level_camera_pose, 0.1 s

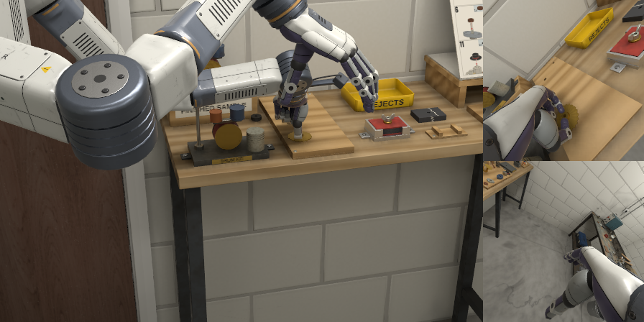R 116 415 997, 0 100 0, 100 0 -9, 96, tips 15 -12 123, 21 106 124, 4 106 125, -13 107 122, -28 104 102. L 117 737 1550, 0 100 0, -5 0 -100, 4, tips 17 -33 106, 18 -59 108, 6 -45 64, -10 -42 57, -22 -41 52. Base. Camera 757, -1 46 89, 100 2 0
R529604499500600500600500491096t500500500i500500500m500500500r500500500l500500500 L529684637500600500495500400004t500500500i500500500m500500500r500500500l500500500 B500500500

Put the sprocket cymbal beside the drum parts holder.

L529685637500600500495500400013t500507500i499492500m500501502r500500502l500500502
